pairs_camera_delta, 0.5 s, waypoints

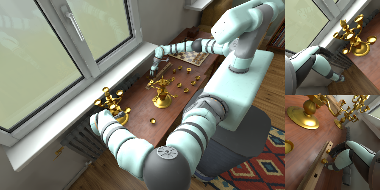R 107 -179 1190, 13 62 78, -72 60 -36, 26, tips 13 20 105, 20 58 105, 6 59 105. L -182 150 667, 12 61 79, 76 46 -47, 70, tips 12 2 105, 20 -80 105, 5 -80 105. Base. Camera 909, -11 -61 -79

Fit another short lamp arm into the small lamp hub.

R: position x=+3 y=+15 z=+21 grip=+1 thumb thumb_x=+0 thumb_y=+0 thumb_z=+0 middle middle_x=+0 middle_y=-1 middle_z=+0 | L: position x=+0 y=+0 z=+0 grip=+1 thumb thumb_x=+0 thumb_y=+1 thumb_z=+0 index index_x=+0 index_y=+0 index_z=+0 middle middle_x=+0 middle_y=+0 middle_z=+0 | base forward=+0 left=+0 turn_left=+0.0
